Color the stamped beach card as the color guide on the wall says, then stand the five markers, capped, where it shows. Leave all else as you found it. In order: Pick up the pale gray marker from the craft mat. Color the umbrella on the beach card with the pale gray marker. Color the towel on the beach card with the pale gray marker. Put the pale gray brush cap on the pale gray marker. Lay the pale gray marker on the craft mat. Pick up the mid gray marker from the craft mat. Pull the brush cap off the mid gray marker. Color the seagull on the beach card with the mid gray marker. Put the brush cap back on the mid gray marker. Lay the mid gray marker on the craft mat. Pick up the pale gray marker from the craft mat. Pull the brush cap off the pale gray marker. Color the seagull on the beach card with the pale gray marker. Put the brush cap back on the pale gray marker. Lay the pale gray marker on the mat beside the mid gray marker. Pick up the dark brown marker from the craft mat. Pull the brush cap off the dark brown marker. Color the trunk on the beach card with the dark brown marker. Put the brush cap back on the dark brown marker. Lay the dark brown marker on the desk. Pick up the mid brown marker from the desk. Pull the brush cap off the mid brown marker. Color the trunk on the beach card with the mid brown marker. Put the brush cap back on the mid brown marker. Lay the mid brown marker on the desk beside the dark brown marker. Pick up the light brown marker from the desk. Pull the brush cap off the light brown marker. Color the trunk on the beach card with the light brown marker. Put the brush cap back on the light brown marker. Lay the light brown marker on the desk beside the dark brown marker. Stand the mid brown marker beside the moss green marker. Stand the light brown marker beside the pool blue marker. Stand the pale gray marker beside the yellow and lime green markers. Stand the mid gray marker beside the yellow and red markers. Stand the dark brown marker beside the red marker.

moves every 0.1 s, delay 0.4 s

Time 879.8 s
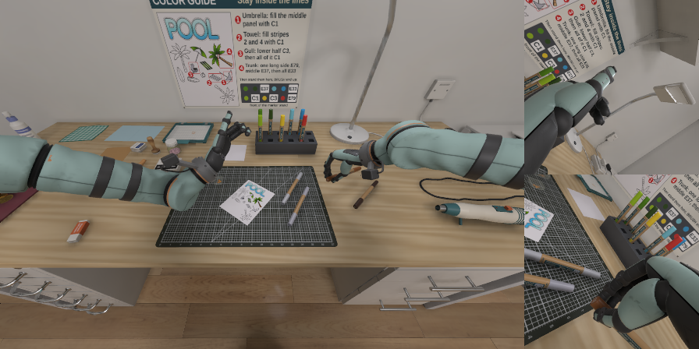C544 R549589339487599502452492588007t513528604i519548605m505548605e615533263 L494552334591459495497505400000t555420567i519443583m504441587e409526281 E500523

R502513499e496504506
R500512499
R499509499
R499506499t500507498i500497499m500496498
Rt500501500i500499500m501500500
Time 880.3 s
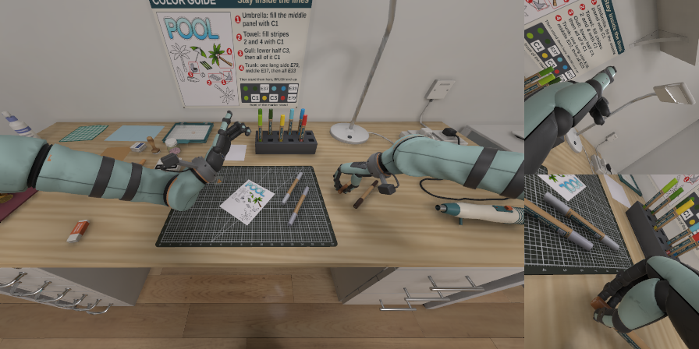C544 R560600337499600499435500576007t513528604i519548605m505548605e617537262 L494551334591459495497505400000t555420567i519443583m504441587e409526281 E500523

Rt500499500i500501500m500501500
Rt500499500i500502500m500502500
Rt500498500i500503500m499502500
Rt500498500i500503500m500503500
Rt500492500i500509500m500509500
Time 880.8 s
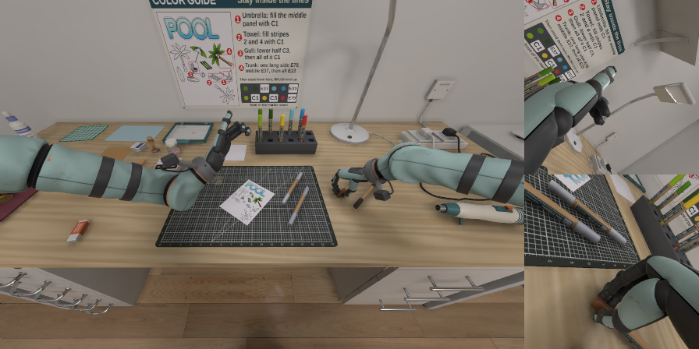C544 R560605338500600500435500576009t512527605i520548606m505549605e616539263 L494551334591459495497505400000t555420567i519443583m504441587e409526281 E500523

Ri500510500m500510500
hold
Rm501504501
hold
Rm501500500
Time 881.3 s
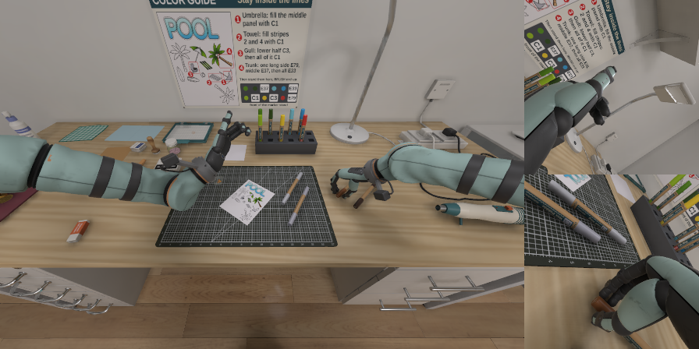C544 R560605337500600500435500576016t512524605i520553606m505553605e616539263 L494551334591459495497505400000t555420567i519443583m504441587e409526281 E500523

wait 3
R500494498
R500487498
R499477499
R499467500501500500500
R499458500503501499500
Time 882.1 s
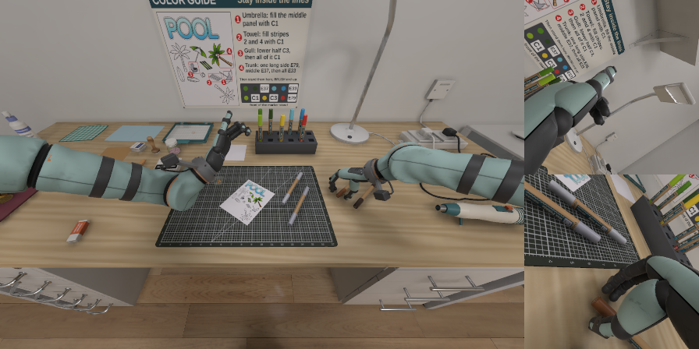C544 R560605337500600499435500576030t512518605i520561606m506560605e616539263 L494551334591459495497505400000t555420567i519443583m504441587e409526280 E500523

R498453501503502499500
R498456500
R499464499
R500474498498499500500
R501484497497498501500
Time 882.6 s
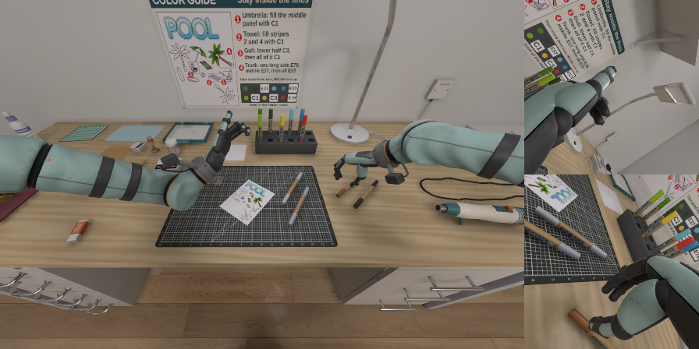C544 R560588338500600502436498577030t512518605i520561606m506560605e617534260 L494551334591459495497505400000t555420567i519443583m504441587e409526280 E500523

hold
R500497499
hold
hold
hold
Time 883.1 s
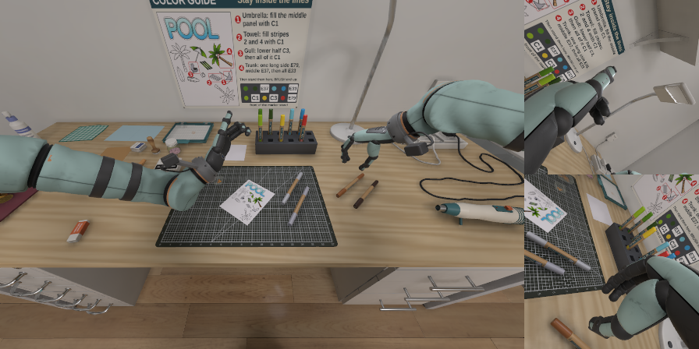C544 R560574337500600500436499576030t512518605i520561606m506560605e617529259 L494552334591459495497505400000t555420567i519443583m504441587e409526281 E500523

B505505507
B513514519
B521524532
B528533543
B535540552
B538544557
B539546560
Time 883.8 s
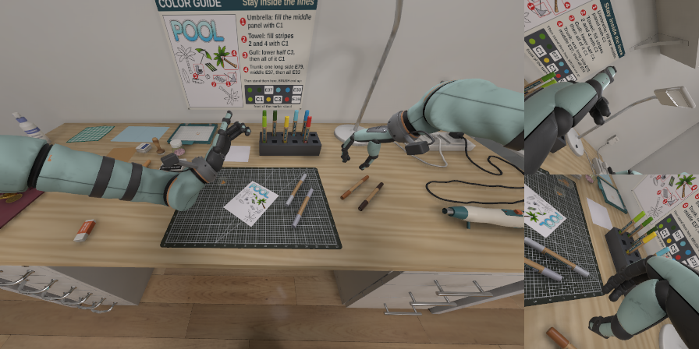C544 R560574338499600501435499576030t512518605i520561606m506560605e615529261 L493551335591459495497505400000t555420567i519443583m504441587e407526282 E500523

B539546560
B537543557
B532538550
R501498497500500500500 B526531541
R502497496 B520522529
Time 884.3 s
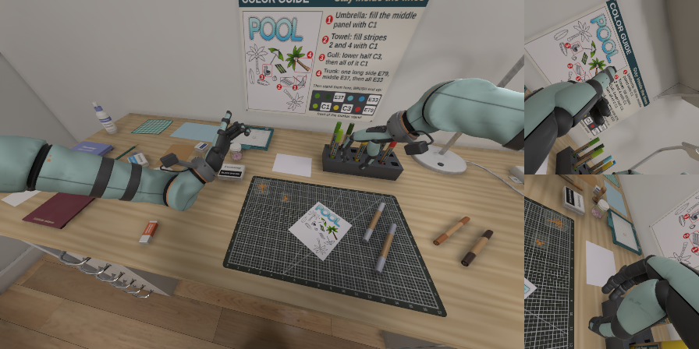C544 R560574337499600500435500576030t512518605i520561606m506560605e616529258 L494552334591459495497504400000t555420567i519443583m504441587e408526280 E500523

B511512516
hold
hold
hold
hold
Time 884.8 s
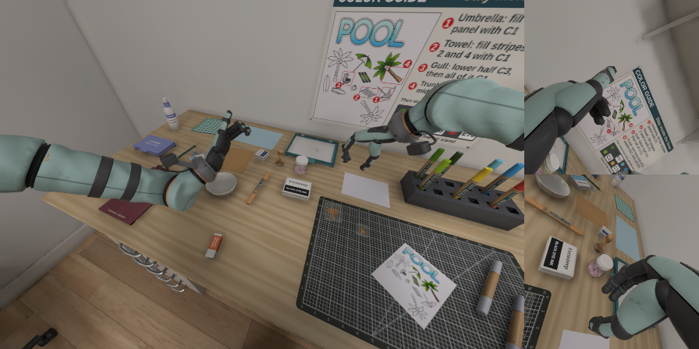C544 R561573337500600500435500576030t512518605i520561606m506560605e619528257 L494551334591458495497505400000t555420567i519443583m504441587e410525279 E500523

hold
hold
hold
hold
R495500500500499500500t500499500m500501500 L499497497501499499500
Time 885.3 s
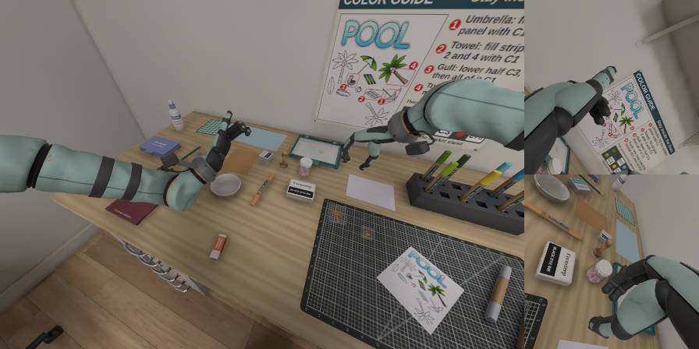C544 R560574338499600500435499576030t512518605i520561606m506560605e616529259 L494551334591459495497505400000t555420567i519443583m504441587e408526281 E500523

R489503503499498500500 L498496497503497499500
R480506507499496501500 L497494495505496498500
R472509510499494501500 L497492493506495497500
R462512513499491501500 L498493494506495497500
R453515516499490501500 L498494495504497498500
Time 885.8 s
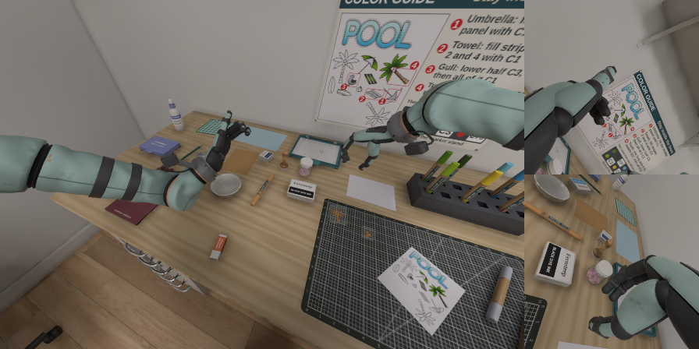C544 R560574338500600500435500576030t512518605i520561606m506560605e616529260 L494551334591459495497505400000t555420567i519443583m504441587e408526281 E500523

R449517517500489500500
R447517517501489500500e456516533 L499498498501500499500
R448517517502489500500e453516529
R450516516503490500500
R458513513503492500500 L500498499
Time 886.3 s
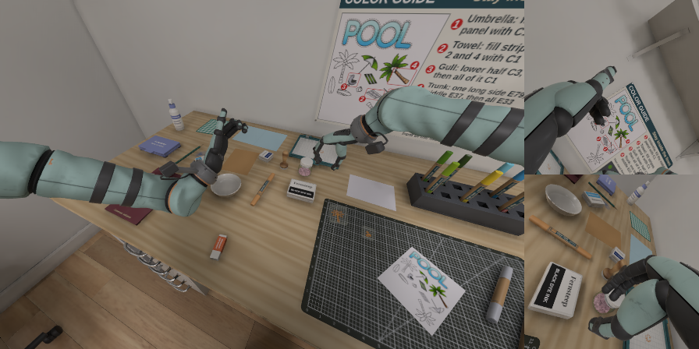C544 R542581344498600497425501566031t512517605i520561606m506561605e605534273 L493548332589455499506514401000t555420567i519443583m504441587e407528280 E500523

R467510510503494499500
R478506506502496499500
R487503503501497500500
hold
R499499499501500500500
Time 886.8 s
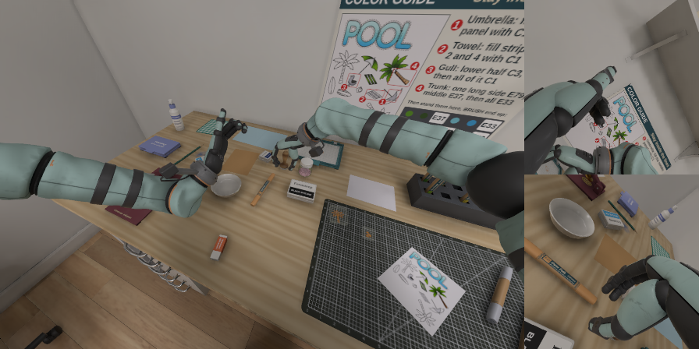C544 R515591354499600498414500550031t512517605i520561606m506561605e582543287 L493549332589454498506515401000t555420567i519443583m504441587e408528280 E500523

hold
hold
R501502498
R500507498
R499515497
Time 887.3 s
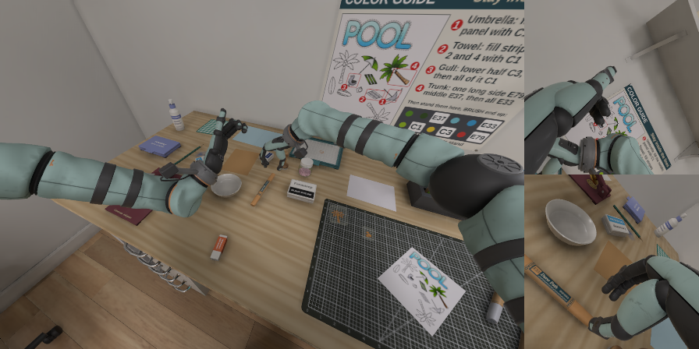C544 R508593356500600500411500546031t512517605i520561606m506561605e574545289 L493548332589454498506515401000t555420567i519443583m504441587e408528280 E500523

R498520496
R498518497500499500500
R499515498
R500511498
R500507498
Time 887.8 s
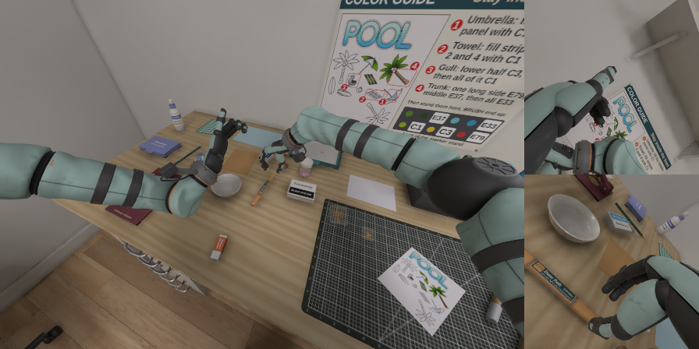C544 R508597356500600500411500546031t512517605i520561606m506561605e574548289 L493548332589454498506515401000t555420567i519443583m504441587e408528281 E500523

R500503498
hold
Rt501500500i501501500
hold
hold
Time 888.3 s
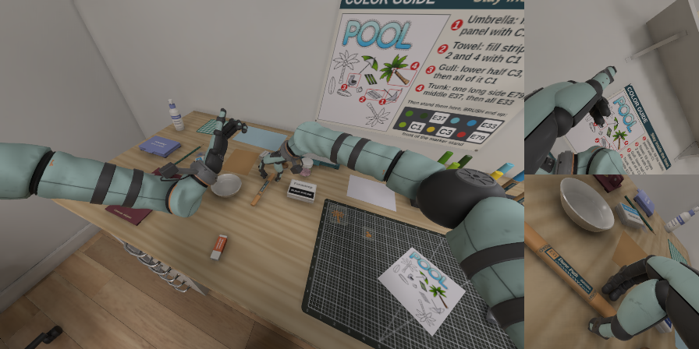C544 R507605356500600500411500546031t512517605i520561606m506561605e573552289 L493548332589454498506515401000t555420567i519443583m504441587e408528281 E500523

R501501498t502500500
R501500498t501503500i500497500m500497500
Rt501505500i500495500m500495500
R500499498
Rt500505500i500494500m500495500
Rt500505500i500494500m500495500
Ri500494500m500495500
R501500499t500504500i500493500m500495500
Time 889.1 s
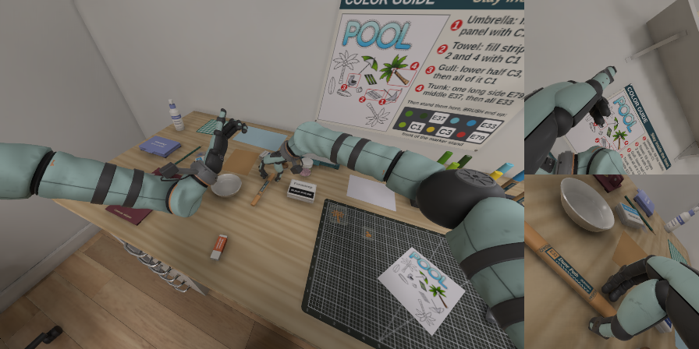C544 R507605356500600500411500546029t512518604i520560606m506559605e573552289 L493549332589454498506515401000t555420567i519443583m504441587e408529281 E500523

Rt500505500i500493499m500495500
Ri499492499m500495500
Rt500500499i499492499m499500500
Rt500506498i499496499m499497498
Rt501512496i499495497m499495497
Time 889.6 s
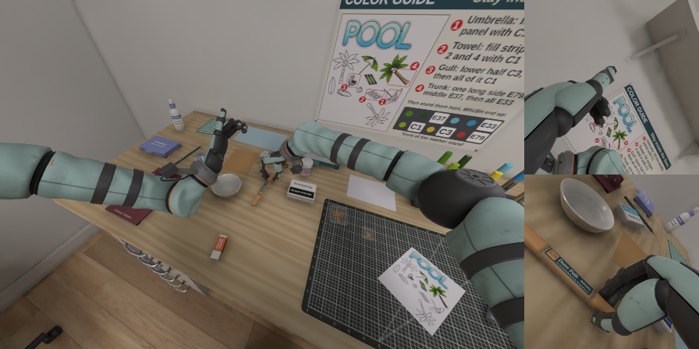C544 R507605356500600500411500546015t513524605i521553606m506552605e573552289 L493548332589454498506515401000t555420567i519443583m504441587e408529281 E500523

Rt502518495i498493497m500493497
hold
Rt502516495
Rt502515495
hold
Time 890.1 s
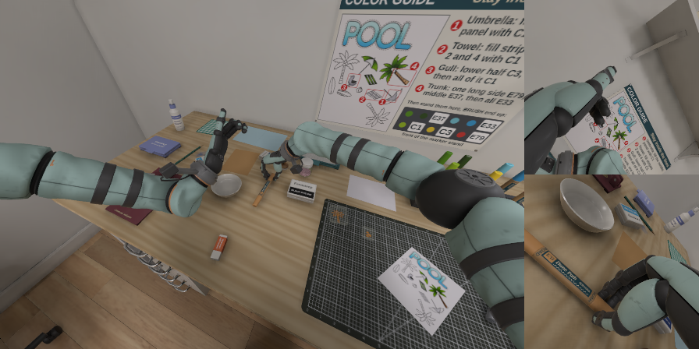C544 R507605356500600500411500546011t512525604i521549606m505549605e573553289 L493549332589454498506515401000t555420567i519443583m504441587e408529281 E500523

R501499499
R501495498e498496501
R501488498
R500476499
R500465500
R500455503500502500500
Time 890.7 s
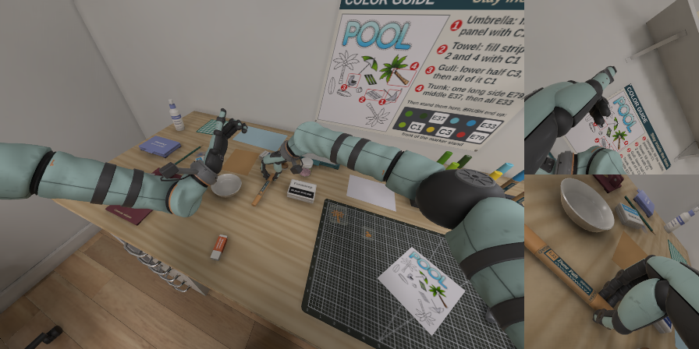C544 R507605356500600500411500546010t512527604i520550606m506550605e573553290 L493548332589454498506515401000t555420567i519443583m504441587e408529281 E500523

R500450506500504501500
R500455503500502500500
R501463497500499500500
R500474493500498500500e498488498
R500485492500498500500e499492499
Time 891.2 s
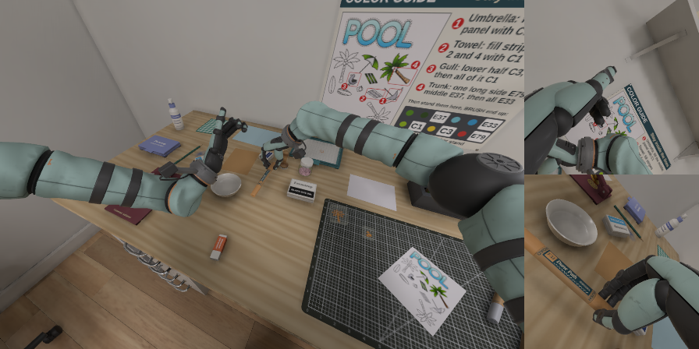C544 R507593356500600500411500546010t513527604i520550606m506550605e573544289 L493548331589454498506515401000t555420567i519443583m504441587e407528280 E500523

R501493494
R501497497500499500500
hold
hold
R500499498 B500499499
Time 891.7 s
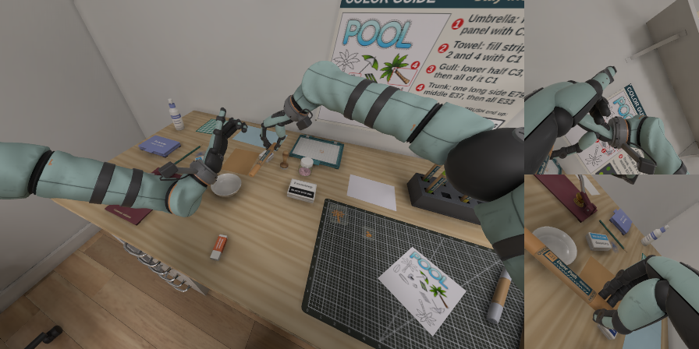C544 R507574356500600500412500547010t513527604i520550606m506550605e573535288 L493548331589454498506515401000t555420567i519443583m504441587e407528280 E500523

B496494491
B489485477
B482476461
B475467448
B470461439
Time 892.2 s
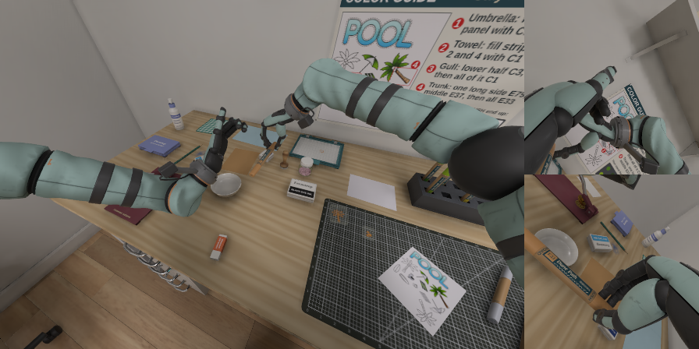C544 R507573355500600500411500546010t513527604i520550606m506550605e574535288 L493548331589454498506515401000t555420567i519443583m504441587e408528280 E500523

B468459434
B468459434
B470461437
B475466445
B481474458
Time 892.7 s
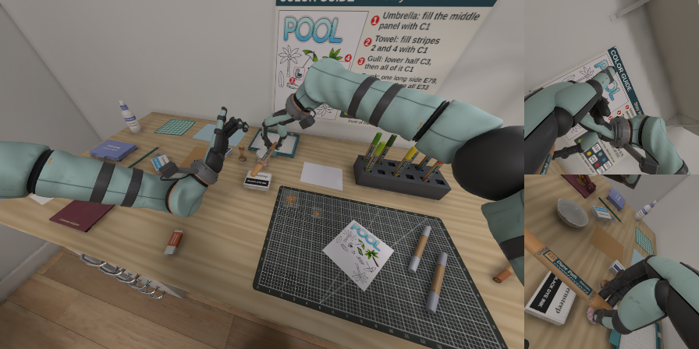C544 R508573355500600500411500546010t513527604i520550606m506550605e574534287 L493548331589454498506515401000t555420567i519443583m504441587e408528280 E500523

B487483473
B494493489
hold
hold
hold
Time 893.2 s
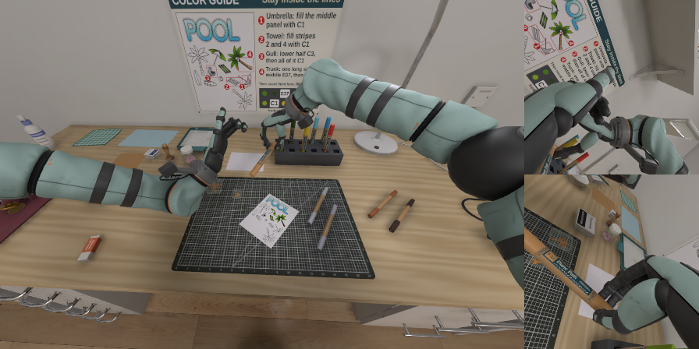C544 R507573356499600500411499546010t513527604i520550606m506550605e571535289 L492548332589455498506515401000t555420567i519443583m504441587e406528281 E500523

hold
hold
hold
hold
hold
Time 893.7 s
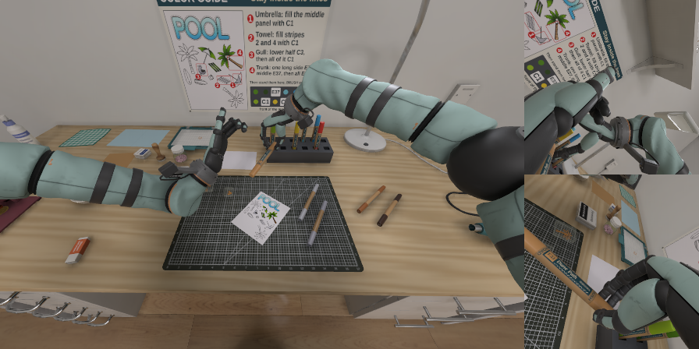C544 R508574355500600500411500546010t513527604i520550606m506550605e574535288 L493548331589454498506515401000t555420567i519443583m504441587e408528280 E500523

hold
Rt501514495i499492497m499492496
hold
R499496499502499500500 L498500500
R497492500505497501500 L495502503501500499500
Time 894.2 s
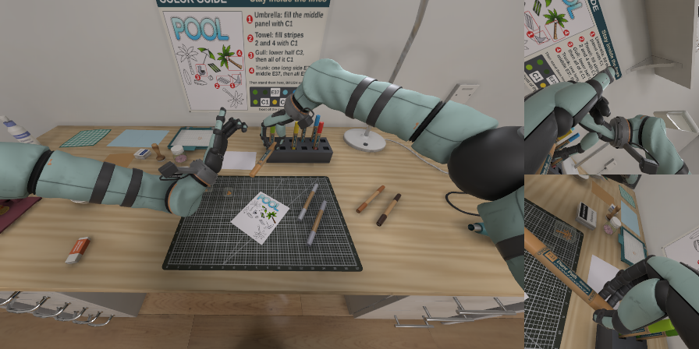C544 R507573355500600500411500546010t513527604i520550606m506550605e573535288 L493548331589454498506515401000t555420567i519443583m504441587e407528280 E500523

R494486501509494502500 L490504506502500498500
R491481503513492502500 L489504506
R488476504517489503500 L499498500498500501500
R485471504521487503500 L511491492496501503500
R485469503523486504500 L513491491496501503500
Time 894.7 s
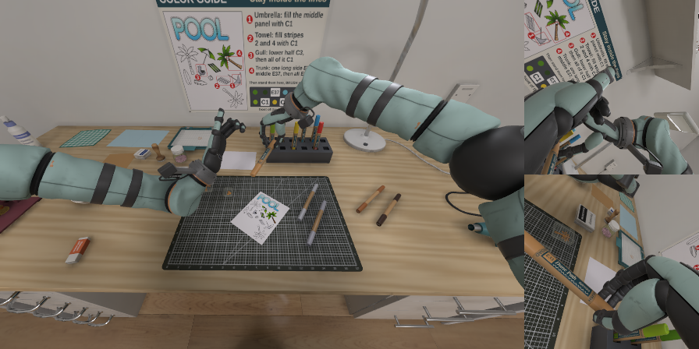C544 R506571356499600505409497542010t512526604i521549606m505549605e574534288 L491549333588453498506516401000t555420567i519443583m504441587e407529280 E500523

R486469501525484505500 L508493494497500502500
R487472498525484505500 L504496497
R488474495525485504500e507509500
R490476492525485505500e509512499
R492477487525485505500
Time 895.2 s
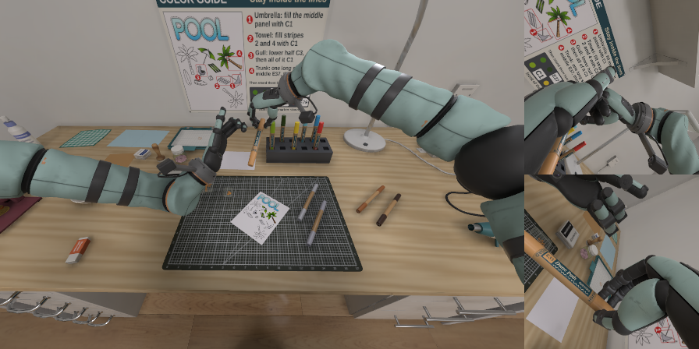C544 R498557360488591540403480515010t512526604i521549605m505549605e575534288 L493548332590456499505511401000t555420567i519443583m504441587e407527280 E500523

R494479482526485505500
R496483479526485505500
R498486474525486504500 L500499499
R500488469525486504500
R502492463525486504500
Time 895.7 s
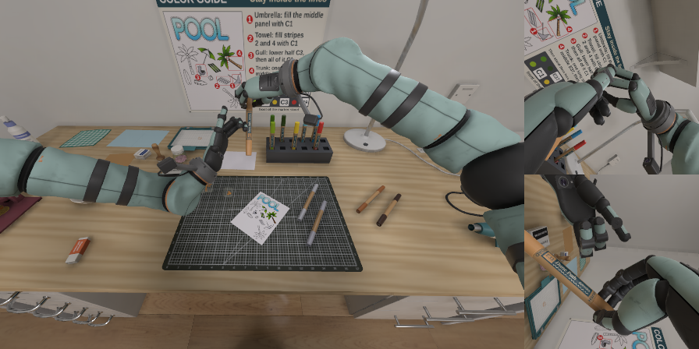C544 R492543357464561571407474475010t512526604i521549605m505549605e580539287 L493547332590456500505511401000t555420567i519443583m504441587e407526279 E500523

R504495460524487504500
R505497463520489503500t504515495i499496498e512529490
R504499468515491503500
R502499476510494502500t506514496i500501500m499489495
R501499485506496501500t504511497i499498500m499490495
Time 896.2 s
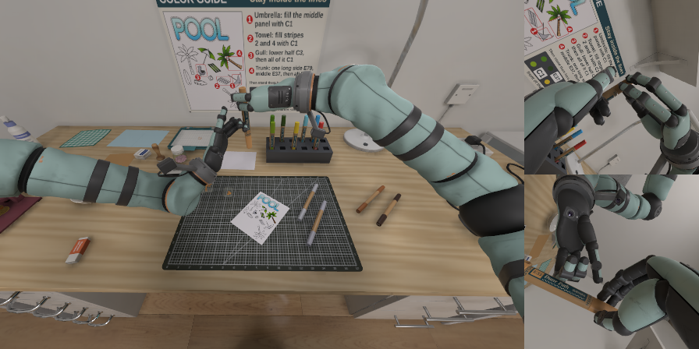C544 R491536343443524579418486444010t511526604i520547605m505550605e589554284 L493548331590456500505511401000t555420567i519443583m504441587e407526279 E500523

R501499493t499506498i499499500m500491496
Rt499502500m500500501
R499499498500500500500t499503499i500497499
Rt498497503i501499502m501502504
R500498499t499498502m501500502
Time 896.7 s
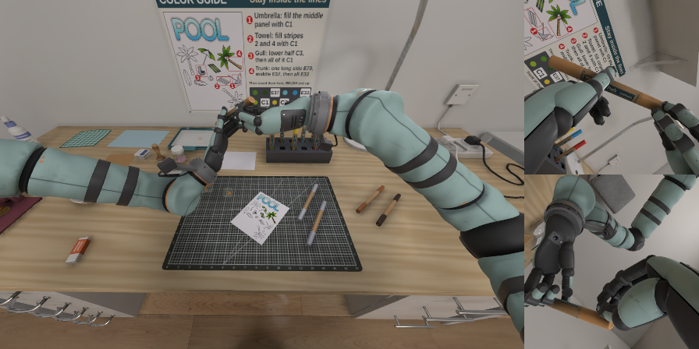C544 R492535328431500573427500431000t515536602i519545604m505542602e594565280 L493548332590456500505511401000t555420567i519443583m504441587e407527280 E500523

Rt499499502i500497501m501498502
Rt500503500m500498500
R500498498t500503499i499496499m499498499
R501498497t501510497i499494498m499495498
R501498497t501508497i499496498
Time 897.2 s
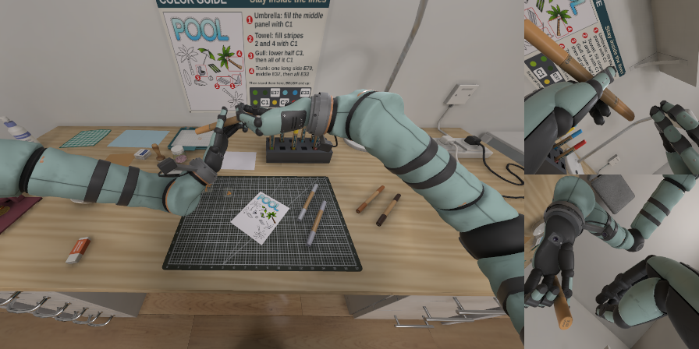C544 R492535328431500573427500431000t513534604i520544606m505544605e594566280 L493548332590456500505511401000t555420567i519443583m504441587e407527280 E500523

Rt500504499i500498499m500498499
hold
R501498497
R503497496
R505494493499501499500t501502499i500502501m500501500
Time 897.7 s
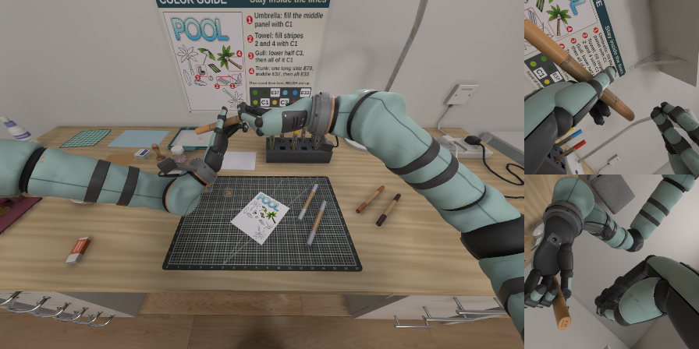C544 R493535328431500573427500431000t513535604i520540605m505541605e595565279 L493548332590456500505511401000t555420567i519443583m504441587e407527280 E500523

R507491491496502499500t501494500i502510502m500509501
R505489494491503497500t501486500i501519501m501517501
R499488501486504495500t500484500i501518501m500518500
R494488505483507495500i500515499
R493488506483509495500i499508499
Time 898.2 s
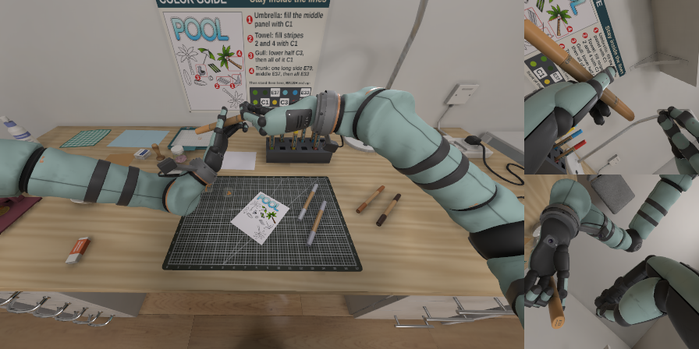C544 R494533326432502574426499432000t512534604i520541605m505542605e596564279 L493548332590456500505511401000t555420567i519443583m504441587e407527280 E500523

R494489505484511495500t500497500
R494490505485514495500
R494491504486516496500
R495493503488517498500
R495495503490518499500
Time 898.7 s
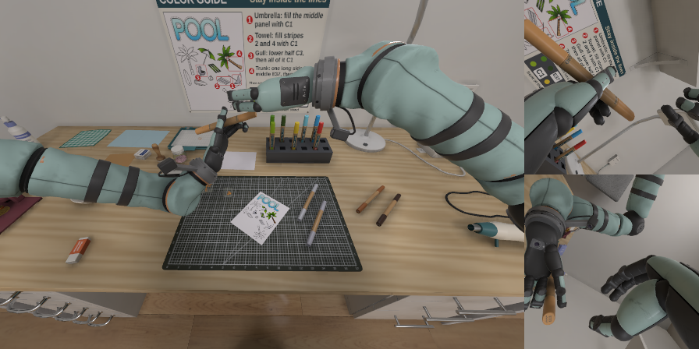C544 R493529328443529577418488444030t513518604i520561606m505561605e598547280 L493548332590456500505511401000t555420567i519443583m504441587e407527280 E500523

R495496503491519499500
R496496502492519501500
R496498501493519502500
R496499500494520503500
R497499500496521504500
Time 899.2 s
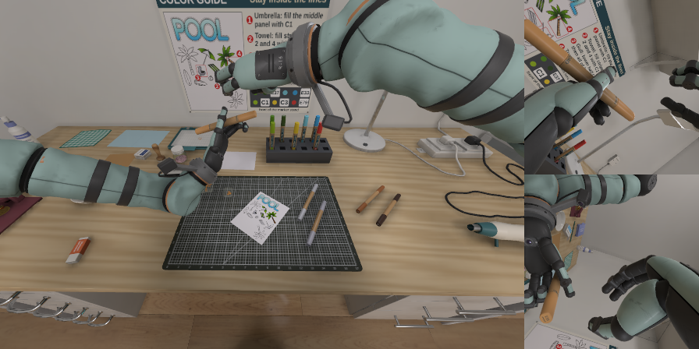C544 R491526331471550582404483476032t513517604i520561606m505561605e593529280 L493548332590456500505511401000t555420567i519443583m504441587e407527280 E500523

R497500500497520505500
R497501500496520505500
R498501500497520506500
R498501500497519507500
R498502500498519508500
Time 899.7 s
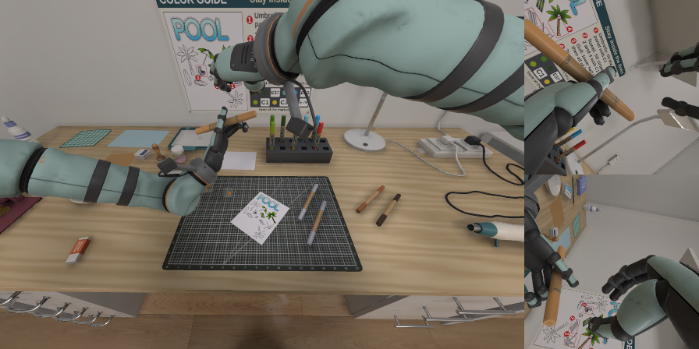C544 R490526333497557582403478511032t513517604i520561606m505561605e585521281 L493548332590456500505511401000t555420567i519443583m504441587e407527280 E500523

R499503499498519508500
R499502499498519508500e479493501
R499502499498519509500
R500503499498519509500
R500504499498518510500
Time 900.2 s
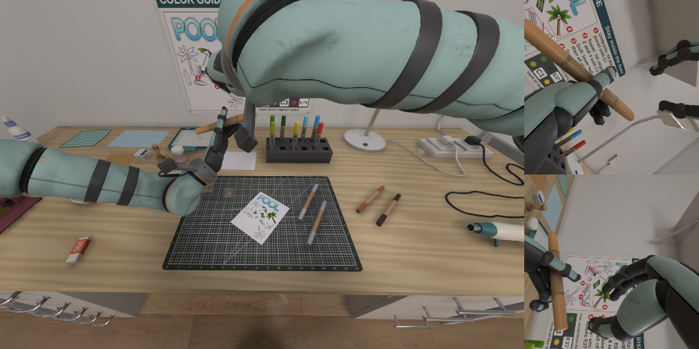C544 R490529333521564574420468550032t513517604i520561606m505561605e574517283 L493548332590456500505511401000t555420567i519443583m504441587e407527280 E500523

R501503499499518511500
R501503499499518511500
R501503499499517511500
R501503499499516511500
R501502499499514510500
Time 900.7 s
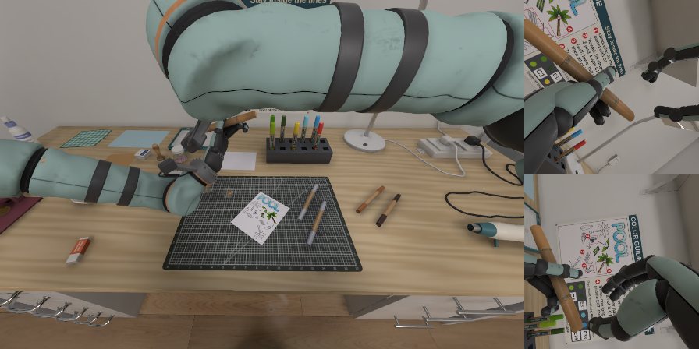C544 R490531333533571562450458576032t513517604i520561606m505561605e563513283 L493548332590456500505511401000t555420567i519443583m504441587e407527280 E500523

R501502498499512508500
R501501498500508506500
R501500499500505503500
R502499499500503502500
R501498498500501501500
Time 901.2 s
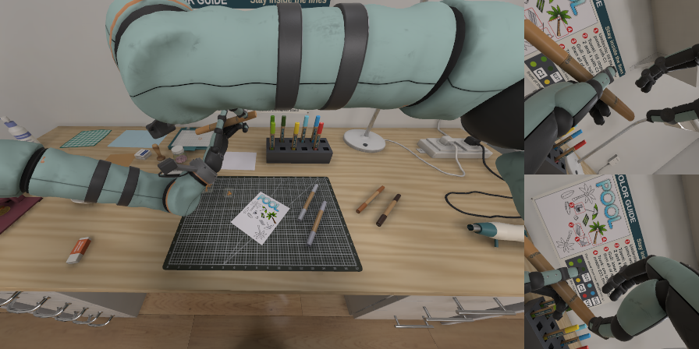C544 R490534333535580549484453587032t513517604i520561606m505561605e554511282 L493548332590456500505511401000t555420567i519443583m504441587e407527280 E500523

hold
hold
hold
hold
hold
R502499498
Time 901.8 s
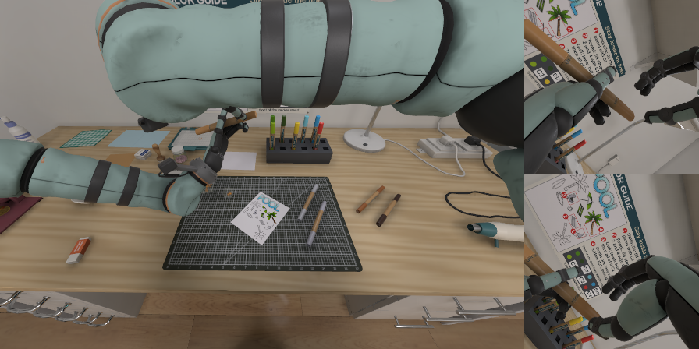C544 R490535333535581547492453588032t513517604i520561606m505561605e551510281 L493548332590456500505511401000t555420567i519443583m504441587e407527280 E500523

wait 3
R502502501
R503506504
R505510507500499500500
R505512508
R505510506
R504506504
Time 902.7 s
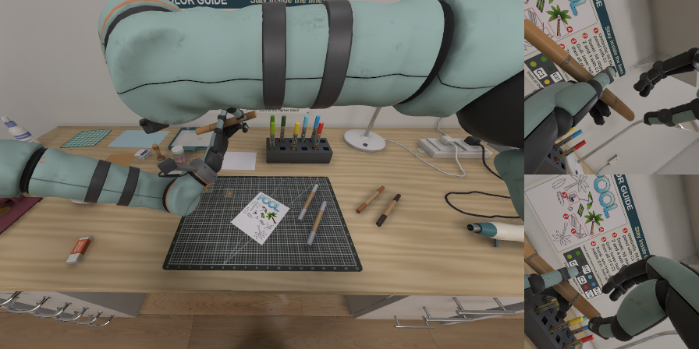C544 R490535333535581547492453588032t513517604i520561606m505561605e552510282 L493548332590456500505511401000t555420567i519443583m504441587e407527280 E500523

R503502501
hold
hold
Rt500503500i500496499m500498500
Rt500506500i500494499m500495500
